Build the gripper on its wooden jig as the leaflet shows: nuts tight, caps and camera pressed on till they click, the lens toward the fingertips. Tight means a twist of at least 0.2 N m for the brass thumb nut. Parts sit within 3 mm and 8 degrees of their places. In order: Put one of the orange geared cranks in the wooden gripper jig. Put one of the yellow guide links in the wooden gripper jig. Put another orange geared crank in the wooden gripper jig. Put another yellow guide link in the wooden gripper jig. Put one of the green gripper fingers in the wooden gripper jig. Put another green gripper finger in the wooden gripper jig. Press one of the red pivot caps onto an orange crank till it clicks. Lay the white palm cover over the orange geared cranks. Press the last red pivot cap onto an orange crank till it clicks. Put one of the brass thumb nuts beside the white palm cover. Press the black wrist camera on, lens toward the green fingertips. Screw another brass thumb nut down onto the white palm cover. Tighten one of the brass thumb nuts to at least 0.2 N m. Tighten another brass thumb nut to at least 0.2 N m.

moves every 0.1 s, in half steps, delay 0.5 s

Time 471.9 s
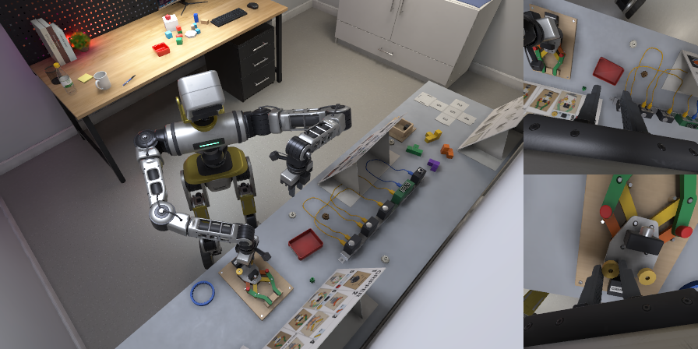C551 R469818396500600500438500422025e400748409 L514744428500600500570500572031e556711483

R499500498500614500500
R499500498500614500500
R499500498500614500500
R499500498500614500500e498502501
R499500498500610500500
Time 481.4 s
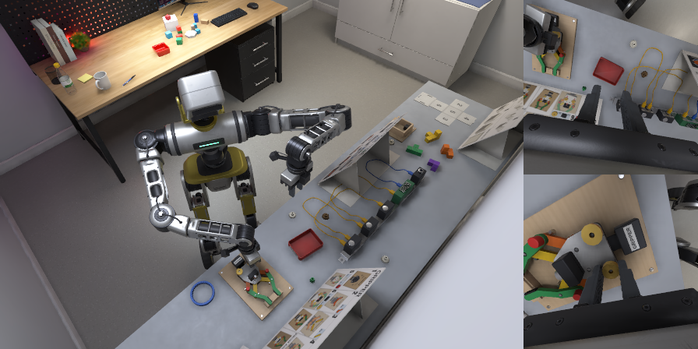C551 R469818396500600500448500585024e399752410 L514744428500600500570500572031e556711483

R500484500500498500504
R497476499
R495472498500494500500
R490480491500478500500
R484492485500462500500
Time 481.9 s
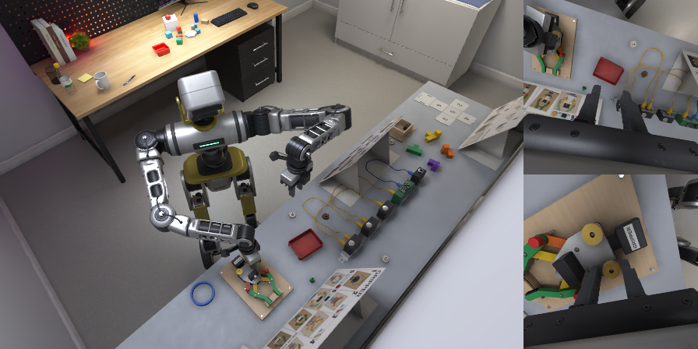C551 R469818396500600500448500585032e399752410 L514744428500600500570500572031e556711483

R476500475500444500500
R469502469500430500500
R467504470500430500500
R470504473500438500500
R480502480500454500500
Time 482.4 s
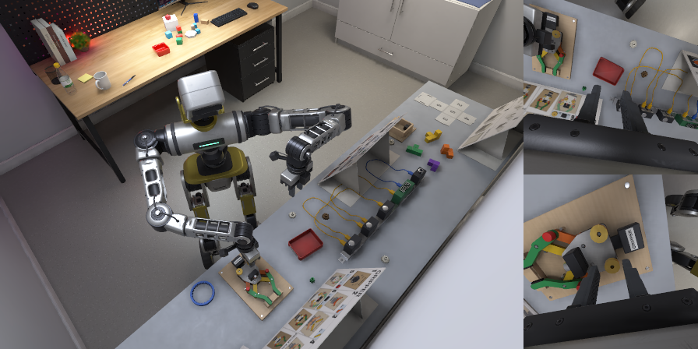C551 R466812394500600500431500572036e397749408 L514744428500600500570500572031e556711483

R487500488500472500500
R494500496500486500500
hold
hold
R502504499
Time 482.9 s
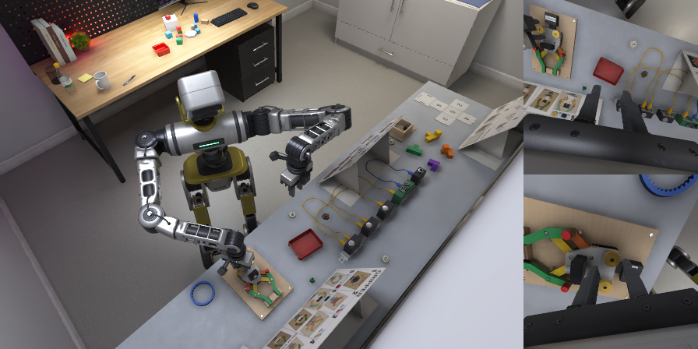C551 R459813387500600500404500527036e391747407 L514744428500600500570500572031e556711483

R502510499
R501518502
R501522502
R501518502
R500514500
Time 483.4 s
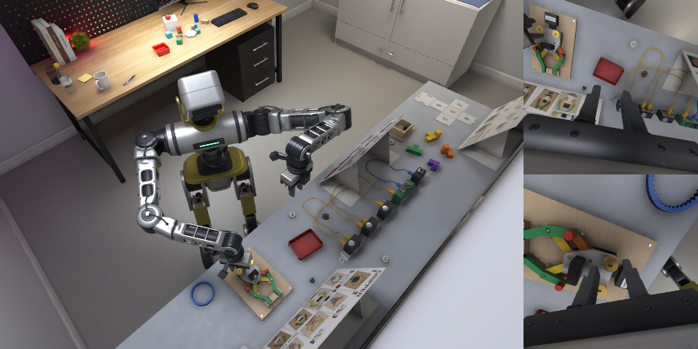C551 R459814386500600500403500523036e390747406 L514744428500600500570500572031e556711483

hold
hold
hold
R500500500500500500464
hold
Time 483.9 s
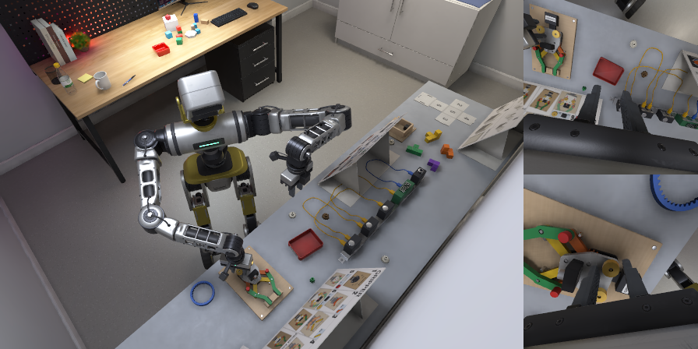C551 R459818387500600500403500523036e391749407 L514744428500600500570500572031e556711483

hold
hold
hold
hold
R500500500500518500500
R500500500500534500500
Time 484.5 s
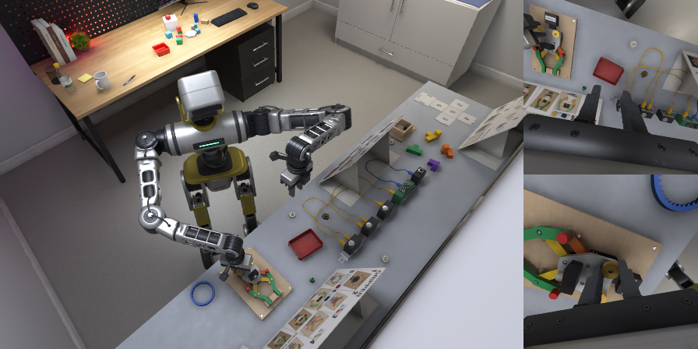C551 R459818387500600500403500523024e391750407 L514744428500600500570500572031e556711483

R500500500500538500500
R500500500500532500500
R500500500500520500500
hold
R500500500500504500500
hold
R500500500500506500500
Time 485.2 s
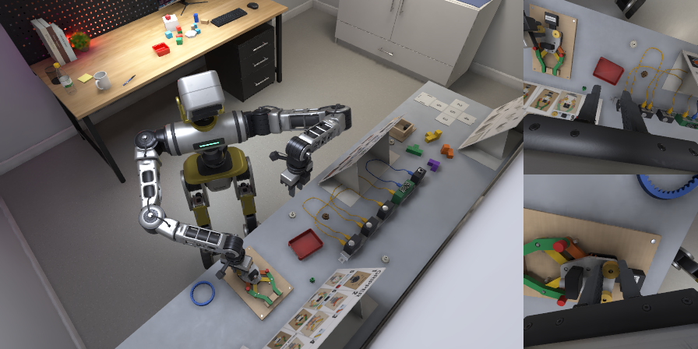C551 R459818387500600500411500545025e391750407 L514744428500600500570500572031e556711483

R500500500500516500500
R500500500500526500500
R500500500500520500500
hold
hold
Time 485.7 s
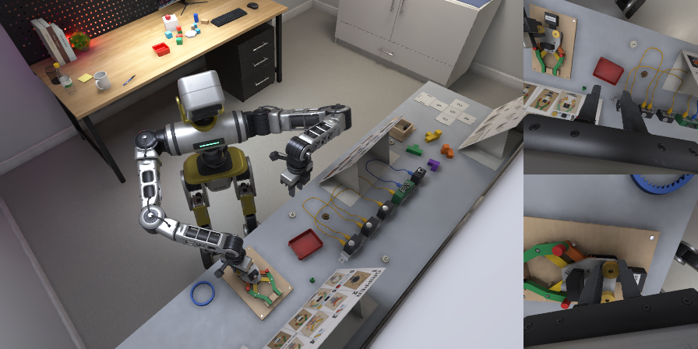C551 R459818387500600500412500548025e391750407 L514744428500600500570500572031e556711483

R500500500500528500500
R500500500500554500500
R500500500500558500500
R500500500500548500500
R502500499500530500500
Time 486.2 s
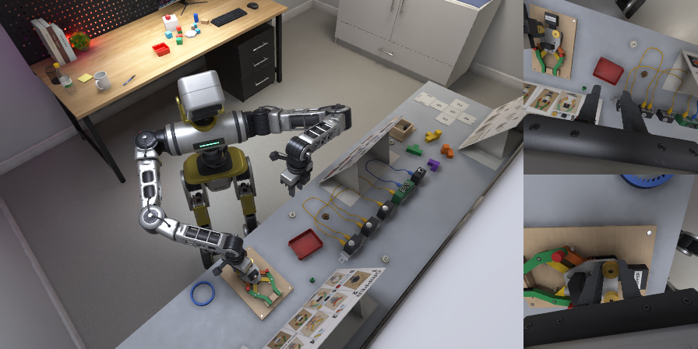C551 R459818387500600500418500558025e391750407 L514744428500600500570500572031e556711483

hold
hold
R502500499501504497510
hold
R500500500500502500500
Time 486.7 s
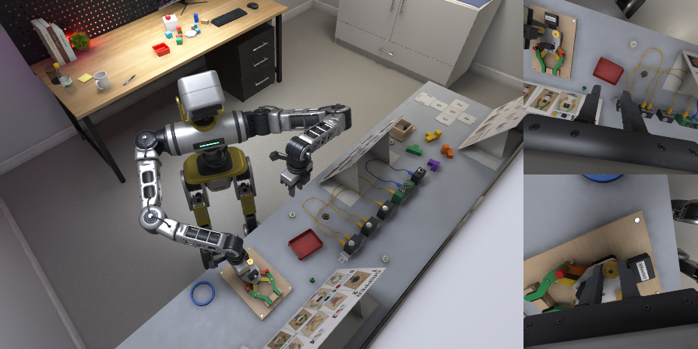C551 R459818387499600500448500585023e391751408 L514744428500600500570500572031e556711483

hold
R500498500
R500488500
R498474501
R494454500
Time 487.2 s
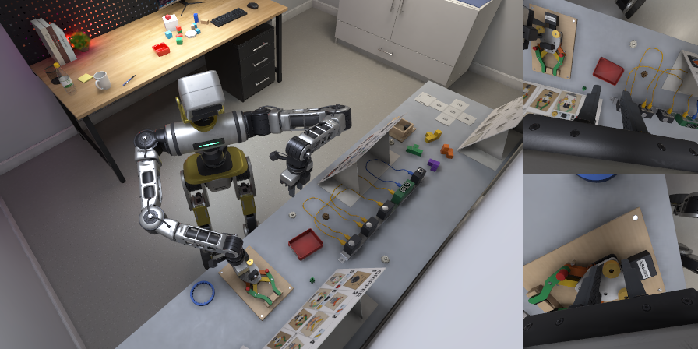C551 R459818387500600500449500586033e391752408 L514744428500600500570500572031e556711483

R488438502500498500500
R469432503500494500500e463460486
R450432508500492500540
R427426510501488502540
R411420514501486502532
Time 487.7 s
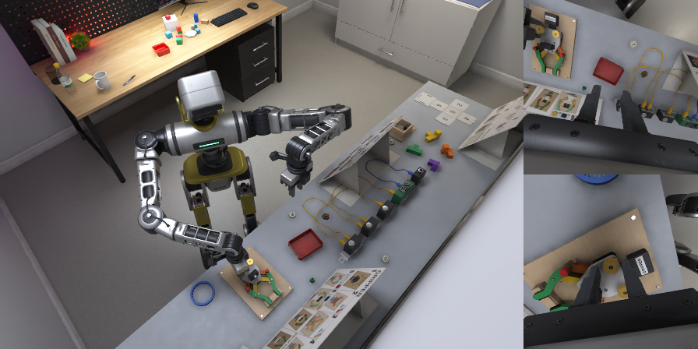C551 R459813387500600500449500586033e390749407 L514744428500600500570500572031e556711483

R403416515500484500500
R399414517502484499500
R399414517503484501500
R401414516501484502500
R401414516501484502500
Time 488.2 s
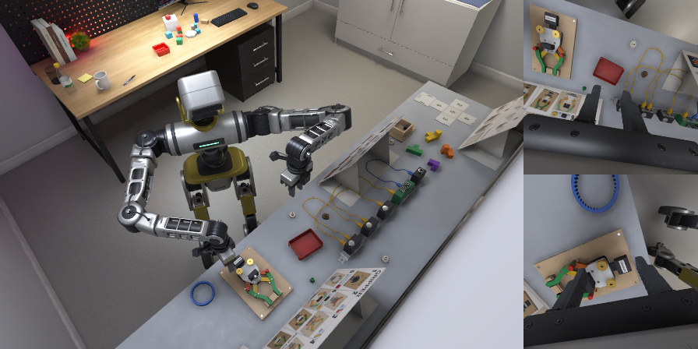C551 R441791390500600499441501581080e373738404 L514745428500600500570500572031e556711483

R399414515501484502500
R399414515501484502500e421456547
R403414515503484501500e428444553
R411422514503484501500e437452554
R423434512501486502500e450464549
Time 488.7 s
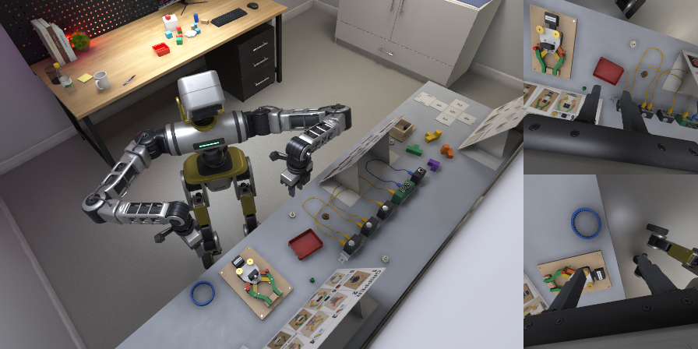C551 R414767394500600499430501571080e348728410 L514744428500600500570500572031e556711483

R443452509501490502500e465470539
R465470505
R485486501
R496496500
hold
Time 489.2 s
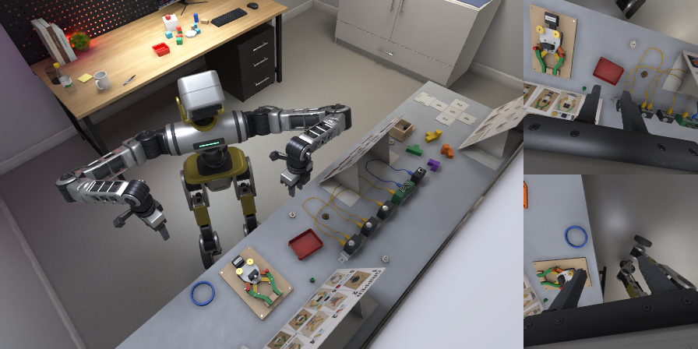C551 R391747398500600499421500561080e329717424 L514745428500600500570500572031e556711483

hold
hold
hold
hold
hold
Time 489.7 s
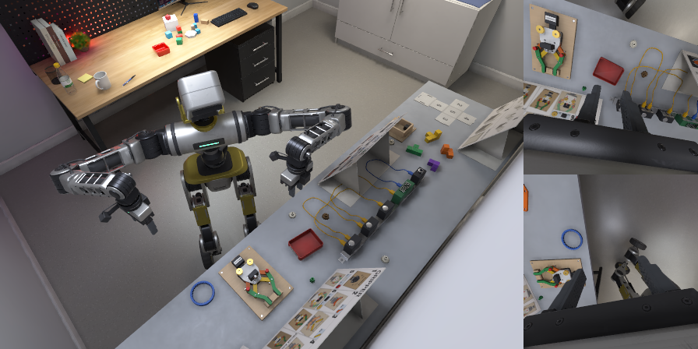C551 R388744398500600500420500560080e327715427 L514744428500600500570500572031e556711483

hold
hold
hold
hold
hold
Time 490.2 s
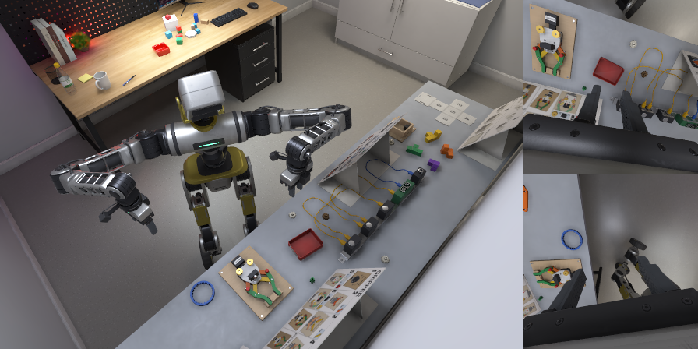C551 R388744398500600500420500560080e327715427 L514744428500600500570500572031e556711483

hold
hold
hold
hold
hold
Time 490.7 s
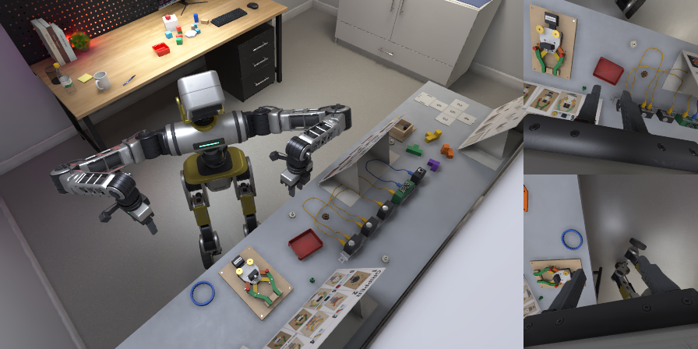C551 R388744398500600500420500560080e327715427 L514744428500600500570500572031e556711483

done
